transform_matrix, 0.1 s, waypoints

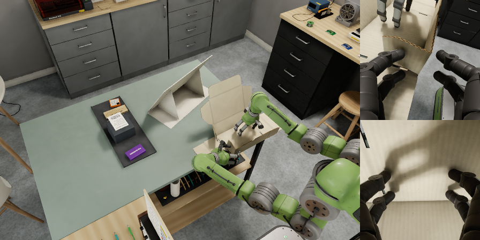R 638 -53 880, 15 1 -99, -2 100 1, 84, tips 18 -50 147, 18 50 147, -18 50 147, -18 -50 147. L 531 127 906, 11 -88 -46, -96 -21 18, 45, tips 19 31 147, 18 -30 147, -18 -31 147, -18 30 146. Base. Camera -26 791 2075, 57 -35 -75, -51 -86 1
right matrix: -0.989 -0.018 0.146 0.638 -0.017 1.000 0.010 -0.053 -0.146 0.008 -0.989 0.880; gripper: 0.084; thumb: 0.018 -0.050 0.147; index: 0.018 0.050 0.147; middle: -0.018 0.050 0.147; ring: -0.018 -0.050 0.147
left matrix: 0.254 -0.961 0.108 0.531 -0.423 -0.211 -0.881 0.127 0.870 0.178 -0.461 0.906; gripper: 0.045; thumb: 0.019 0.031 0.147; index: 0.018 -0.030 0.147; middle: -0.018 -0.031 0.147; ring: -0.018 0.030 0.146
base: 0.000 0.000 0.000

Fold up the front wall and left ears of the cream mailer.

right matrix: -0.989 -0.022 0.144 0.635 -0.021 1.000 0.006 -0.053 -0.144 0.003 -0.990 0.858; gripper: 0.095; thumb: 0.018 -0.051 0.147; index: 0.018 0.060 0.147
left matrix: 0.256 -0.960 0.111 0.527 -0.425 -0.215 -0.880 0.096 0.869 0.178 -0.463 0.904; gripper: 0.047; thumb: 0.019 0.030 0.147; index: 0.018 -0.033 0.147; ring: -0.018 0.031 0.147
